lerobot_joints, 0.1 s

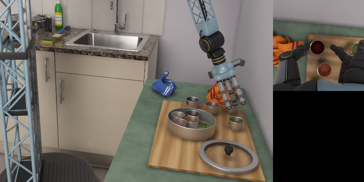R joints 19 82 1 74 50 -5 38, 869 -286 84, 42 -20 -89, -33 -94 5, 68, tips 0 -41 176, 30 124 157, 0 50 179, -30 124 157. Torso joints 861. Camera 148 -1553 642, 19 91 -37, 98 -19 5
{"j1.pos": 19.4, "j2.pos": 81.7, "j3.pos": 1.4, "j4.pos": 73.9, "j5.pos": 50.4, "j6.pos": -5.1, "j7.pos": 38.0, "grip.pos": 45, "thumb_x.pos": 0.0, "thumb_y.pos": -40.8, "thumb_z.pos": 176.3, "index_x.pos": 30.3, "index_y.pos": 124.4, "index_z.pos": 157.1, "middle_x.pos": 0.0, "middle_y.pos": 50.3, "middle_z.pos": 178.5, "ring_x.pos": -30.3, "ring_y.pos": 124.5, "ring_z.pos": 157.1, "t1.pos": 861.4}

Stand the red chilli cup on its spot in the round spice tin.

{"j1.pos": 19.5, "j2.pos": 83.6, "j3.pos": 1.7, "j4.pos": 72.3, "j5.pos": 50.1, "j6.pos": -5.4, "j7.pos": 37.9, "grip.pos": 47, "thumb_x.pos": 0.0, "thumb_y.pos": -48.8, "thumb_z.pos": 176.3, "index_x.pos": 30.3, "index_y.pos": 124.4, "index_z.pos": 156.7, "middle_x.pos": 0.0, "middle_y.pos": 46.3, "middle_z.pos": 178.6, "ring_x.pos": -30.3, "ring_y.pos": 124.4, "ring_z.pos": 156.6, "t1.pos": 861.4}
